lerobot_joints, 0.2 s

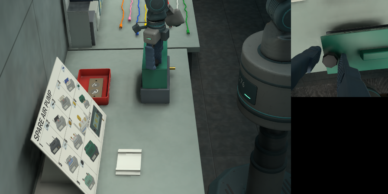R joints 10 25 116 0 40 -147, 500 -81 178, -1 0 -100, -68 -73 0, 41. Torso joints 264. Camera 965 1348 1146, -22 -77 -60, -95 30 -2
{"j1.pos": 9.7, "j2.pos": 24.8, "j3.pos": 115.7, "j4.pos": -0.2, "j5.pos": 39.7, "j6.pos": -146.8, "grip.pos": 45, "t1.pos": 263.6}

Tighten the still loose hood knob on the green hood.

{"j1.pos": 9.4, "j2.pos": 24.8, "j3.pos": 115.7, "j4.pos": -0.5, "j5.pos": 39.4, "j6.pos": -151.2, "grip.pos": 1, "t1.pos": 263.6}
